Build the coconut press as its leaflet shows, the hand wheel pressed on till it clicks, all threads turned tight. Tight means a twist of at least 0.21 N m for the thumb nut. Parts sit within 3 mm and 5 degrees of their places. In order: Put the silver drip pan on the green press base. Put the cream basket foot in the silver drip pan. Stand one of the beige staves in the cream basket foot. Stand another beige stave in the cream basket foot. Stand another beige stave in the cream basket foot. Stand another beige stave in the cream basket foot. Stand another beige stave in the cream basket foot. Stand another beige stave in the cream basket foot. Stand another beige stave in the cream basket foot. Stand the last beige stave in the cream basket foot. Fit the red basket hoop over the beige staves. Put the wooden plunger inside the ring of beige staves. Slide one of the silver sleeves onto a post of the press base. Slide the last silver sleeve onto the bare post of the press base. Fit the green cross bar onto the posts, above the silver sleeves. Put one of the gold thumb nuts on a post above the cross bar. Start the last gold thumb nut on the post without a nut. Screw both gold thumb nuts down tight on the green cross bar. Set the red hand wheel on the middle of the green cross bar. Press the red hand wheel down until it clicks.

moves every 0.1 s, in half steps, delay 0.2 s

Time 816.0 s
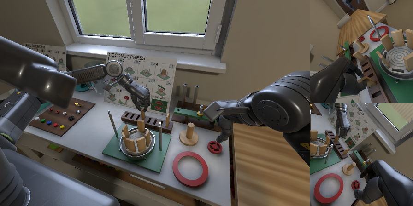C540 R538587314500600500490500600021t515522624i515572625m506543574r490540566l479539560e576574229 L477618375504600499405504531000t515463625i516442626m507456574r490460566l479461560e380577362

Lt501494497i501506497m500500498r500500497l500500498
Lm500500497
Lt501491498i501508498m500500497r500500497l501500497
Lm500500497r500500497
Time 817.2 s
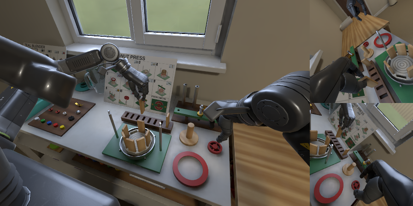C540 R538587314500600500490500600021t515522624i515572625m506543574r490540566l479539560e576574229 L477591375504600499405504531000t515462625i516443626m507456567r490459559l479459554e382565361

L495366493500504500500e536436484
L495386491500508500500e534446483
L494412487500510500500e532456483
L489450479500520500500
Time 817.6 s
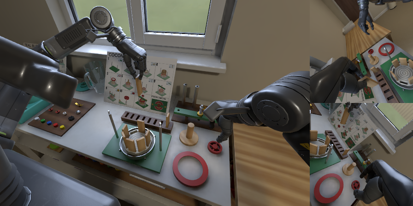C540 R538587314500600500490500600021t515522624i515572625m506543574r490540566l479539560e576574229 L477568373504600499406504534000t515462625i516443626m507456567r490459559l479459554e388552357

L483480466500530500500
L478498451500544500500
L472498437500556500500
L471500431500562500500
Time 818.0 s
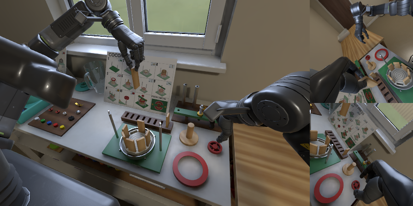C540 R538587314500600500490500600021t515522624i515572625m506543574r490540566l479539560e576574229 L474561365504600498418504557000t515462625i516443626m507456567r490459559l479459554e391550357

L472500435500558500500e517508504
L478506449498546502500e510506500
L484520464498530502500
L491556479498518500500
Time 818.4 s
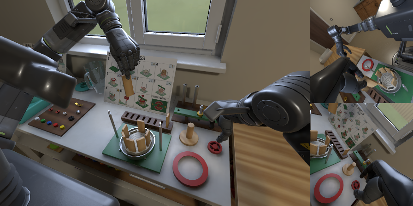C540 R538587314500600500490500600021t515522624i515572625m506543574r490540566l479539560e576574229 L469562353503600497445504583000t515462625i516443626m507456567r490459559l479459554e393552357

L492592489500510500500
L493620495500506500500e474566518
L495630497e472568514
L498630498e473568510
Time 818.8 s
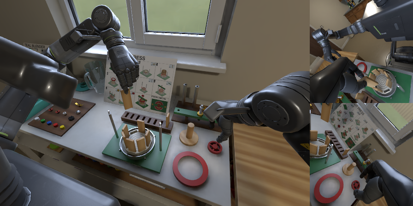C540 R538587314500600500490500600021t515522624i515572625m506543574r490540566l479539560e576574229 L468579351502600497451504587000t515462625i516443626m507456567r490459559l479459554e390562360

L498622498e481566507
L498594498e486552504
L498566498e492536501
L498532498
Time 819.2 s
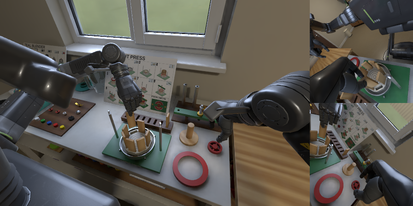C540 R538587314500600500490500600021t515522624i515572625m506543574r490540566l479539560e576574229 L468605351502600497451504587000t515462625i516443626m507456567r490459559l479459554e385576362

hold
hold
hold
hold
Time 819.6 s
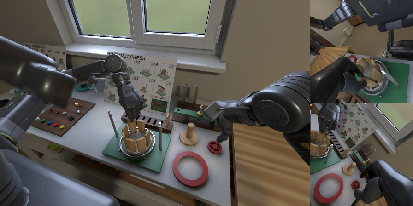C540 R538587314500600500490500600021t515522624i515572625m506543574r490540566l479539560e575574229 L468609351502600497451504587000t515462625i516443626m507456567r490459559l479459554e384578362

L500498502500500502500
L501500504502502502500
L500504502
L498508498
L496506501
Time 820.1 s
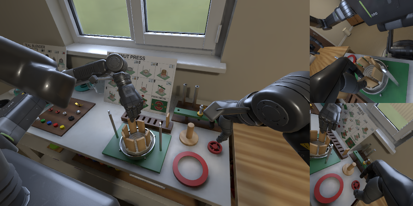C540 R538587314500600500490500600021t515522624i515572625m506543574r490540566l479539560e575574229 L468610352501600498452503588000t515462625i516443626m507456567r490459559l479459554e385578362

L495502505
L496502503
L498504498
L498508498
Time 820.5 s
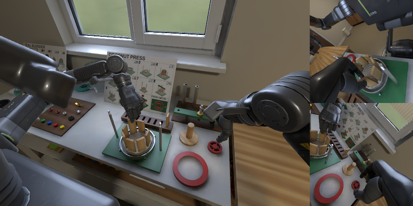C540 R538587314500600500490500600021t515522624i515572625m506543574r490540566l479539560e575574229 L468611352501600498452503588000t515462625i516443626m507456567r490459559l479459554e385578362

L498510498
L498510498
L497508496
L497506496
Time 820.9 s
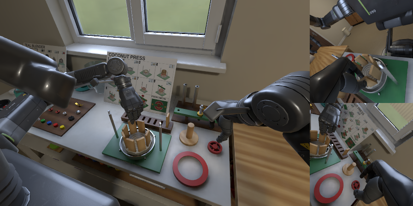C540 R538587314500600500490500600021t515522624i515572625m506543574r490540566l479539560e575574229 L468613352501600498452503588000t515462625i516443626m507456567r490459559l479459554e385580362

L498504498
hold
hold
L498498498t501492498i501507498r499499500
Lt500497499i500503499r500499500
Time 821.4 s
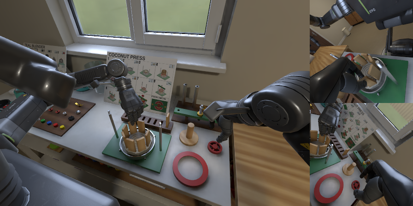C540 R538587314500600500490500600021t515522624i515572625m506543574r490540566l479539560e575574229 L468614352501600498452503588000t515462625i516443626m507456567r490459559l479459554e385580362

L498496500t500501500i500499500r501500500
L500492500r500501500
L500474500500498500500t500502500i500498500
L506454501500494500500t500502500i500498500
L532450509500482500500t500504500i499496500e524466500
L561460517500466500500t500509499i499492499m500500502r500500502l500501502
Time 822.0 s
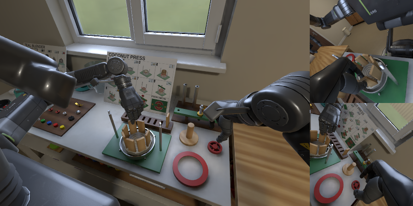C540 R538587314500600500490500600021t515522624i515572625m506543574r490540566l479539560e576574229 L470608352501600497449503586002t515465625i516440626m507456567r490460559l479459553e386578362

L582478524500454500500t500509499i499492499r500500504l500502503
L593492526500448498500t500506499i500495499r500500504
L595498528500446498500i500498500m500500502r500500504l501501503e554484496
L593500528500446498500r500500502e551480492
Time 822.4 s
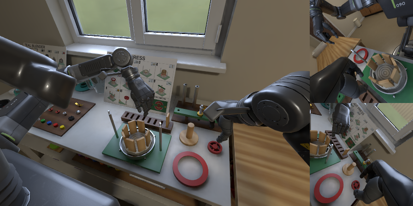C540 R538587314500600500490500600021t515522624i515572625m506543574r490540566l479539560e576574229 L485605357501600497427503568014t515473624i515433625m507456569r490460563l479461556e395573362

L589512527502448498500m499500502r500500502e549486491
L581528524502454498500m499500502l500500501
L553544516502468498500m500500502r500500501
L523548507502484498500m500500502
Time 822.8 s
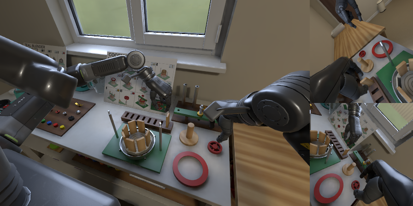C540 R538587314500600500490500600021t515522624i515572625m506543574r490540566l479539560e576574229 L506609363503600498406503535015t515474624i515432625m506456571r490460565l479462558e406570360

L504532501m500500502l500499501
Lm500500502
Lm500500502
hold
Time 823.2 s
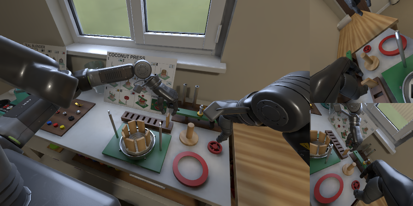C540 R538587314500600500490500600021t515522624i515572625m506543574r490540566l479539560e576574229 L508614364503600498405504531015t515474624i515432625m506456573r490460566l479461559e408573360

L496502499t500498500i500502500
L496514499t500496500i500504500
L496524499500500498500t500496500i500504500
L498518498t500496500i500505500
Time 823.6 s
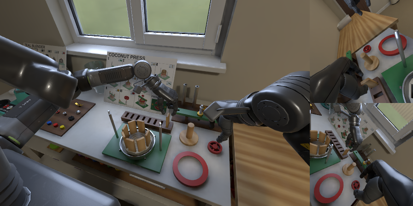C540 R538587314500600500490500600021t515522624i515572625m506543574r490540566l479539560e576574229 L507616363504600499405504531012t515472624i515434625m506456574r490460566l479461560e407574360

L498506500t500496500i500505500
Li500505500
Lt500496500i500505500
Lt500496500i501505500
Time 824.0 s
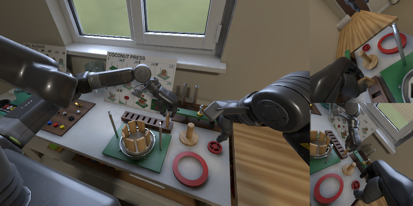C540 R538587314500600500490500600021t515522624i515572625m506543574r490540566l479539560e576574229 L507618364504600499405505531005t515468624i515439625m506456574r490460566l479461560e407576360

Lt500496500i501505500
Lt500496500i501505500
Lt500498499i500503499
Lt501495498i501506497m500500497r500500498l500500498
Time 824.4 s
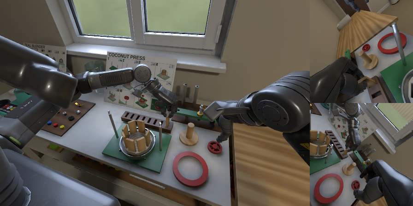C540 R538587314500600500490500600021t515522624i515572625m506543574r490540566l479539560e576574229 L507618364504600498405505531000t515465625i516443626m506456574r490460566l479461560e407576360

Lr500500497
Lt501492498i501507498m500500497l501500497
L498494498m500500497r500500497
L498474498m500500497r500500497l501500498
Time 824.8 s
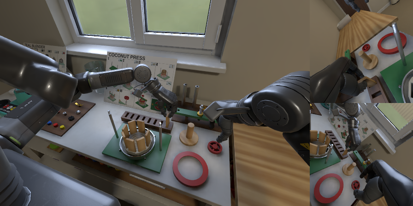C540 R538587314500600500490500600021t515522624i515572625m506543574r490540566l479539560e576574229 L507618364504600498405504531000t515464624i516444625m506456571r490460563l479461557e407576360

L493452497500496500500e498468498
L482434487500484500500t500494499m500500497r500499498l500499498e476448500
L466428475500468500500
L452430463500454500500
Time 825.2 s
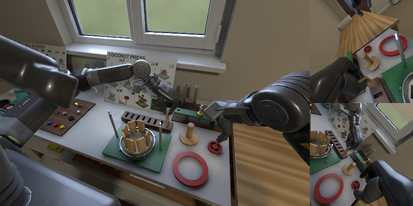C540 R538587314500600500490500600021t515522624i515572625m506543574r490540566l479539560e576574229 L506610363504600499404504526000t515464624i516444626m506456568r490460561l479460555e405570360

L445440458500446500500t501493498r499499499
L443448454500442500500
L443452454500442500500e445418472
L445460456498444500500e454420466
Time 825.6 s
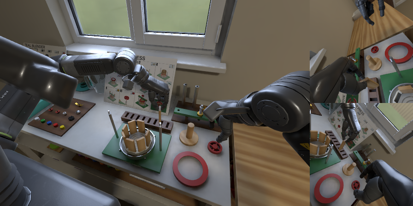C540 R538587314500600500490500600021t515522624i515572625m506543574r490540566l479539560e576574229 L496598355504600501401504490000t515464625i516445626m506456567r490459559l479460554e391554358

L450468461498448500500
L461486471498462500500
L475512482500478500500
L489552492498490500500
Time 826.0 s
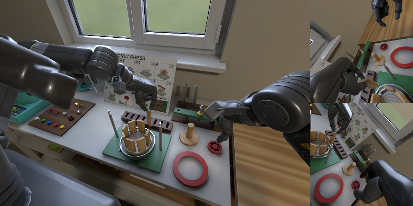C540 R538587314500600500490500600021t515522624i515572625m506543574r490540566l479539560e576574230 L486591347505600502410505456000t515464625i516445626m506456567r490459559l479460554e384540352

L495578497
L498578498500500502500e515528516
L499558496
L499530496
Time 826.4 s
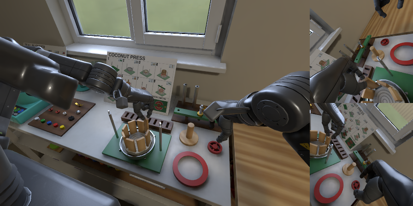C540 R538588315500600500490500600021t515522624i515572625m506543574r490540566l479539560e576574230 L484605346504600502412504452000t515464625i516445626m506456567r490459559l479460554e385545354

hold
hold
hold
L496500499501496496500
L494504499503492491500
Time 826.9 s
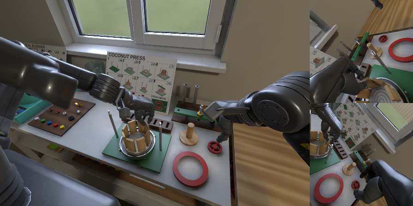C540 R538587314500600500490500600021t515522624i515572625m506543574r490540566l479539560e576574230 L485609346504600502412504452000t515464625i516445626m506456567r490459559l479460554e386546355

L493508497503492491500
L498498498500500500500
hold
hold
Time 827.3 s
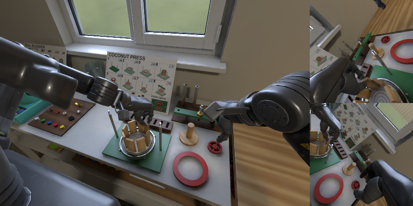C540 R538587314500600500490500600021t515522624i515572625m506543574r490540566l479539560e576574230 L484610345508600504415509448000t515464625i516445626m506456567r490459559l479460554e385547355

hold
hold
hold
L498488500
L498482500
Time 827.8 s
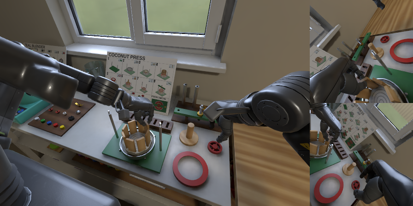C540 R538587314500600500490500600021t515522624i515572625m506543574r490540566l479539560e576574230 L484609346506600503414507450000t515464625i516445626m506456567r490459559l479460554e385547355

L498486498
L498494498
hold
hold
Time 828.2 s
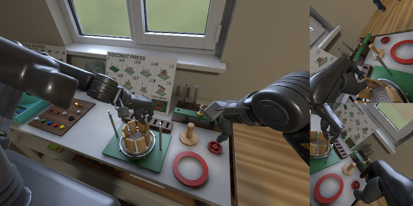C540 R538587314500600500490500600021t515522624i515572625m506543574r490540566l479539560e576574230 L484607346506600503414507450000t515464625i516445626m506456567r490459559l479460554e385546355

L498500500
L496504501500498498500
L496508501t502493498i501506499l500500499
L498508498
L500506498500500498500
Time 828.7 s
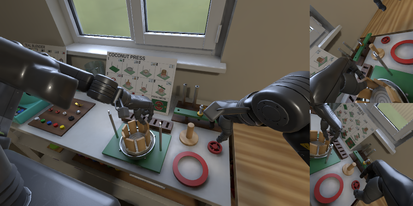C540 R538587314500600500490500600021t515522624i515572625m506543574r490540566l479539560e576574230 L484609346507600503414508449000t515464625i516444626m506456567r490459559l479460554e385547355

L502504500
L502502502
L500504500
L498506498
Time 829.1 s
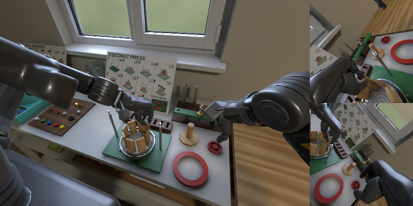C540 R538587314500600500490500600021t515522624i515572625m506543574r490540566l479539560e576574230 L485610346508600503415508449000t516464625i516444627m506456567r490459559l478460553e385548356

L496508499
L498496500
L498492500
hold
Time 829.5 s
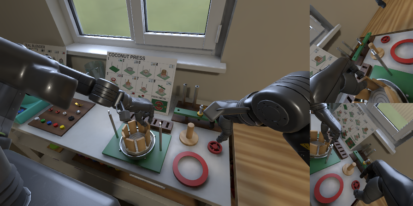C540 R538587314500600500490500600021t515522624i515572625m506543574r490540566l479539560e576574230 L485611346508600503414508449000t516464624i516444627m506456567r490459559l478460553e386548356

hold
hold
hold
L498490498
